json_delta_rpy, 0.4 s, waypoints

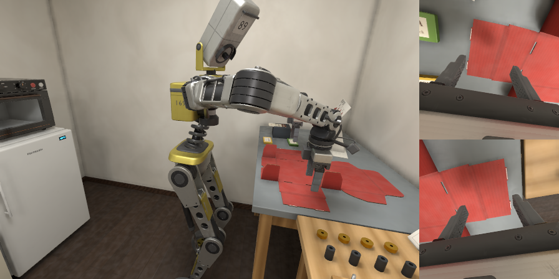R 454 -233 87, 0 8 -100, 1 -100 -8, 80. L 448 225 88, 1 -8 -100, 1 -100 8, 80. Base. Camera 279 -882 418, -25 91 -32, 96 27 2

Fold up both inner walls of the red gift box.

{"right": {"position": {"x": -4.9, "y": -8.6, "z": -2.2}, "rotation": {"roll": -0.7, "pitch": 0.3, "yaw": 0.0}}, "left": {"position": {"x": -5.5, "y": 8.8, "z": -2.6}, "rotation": {"roll": 1.0, "pitch": 0.4, "yaw": 0.0}}}
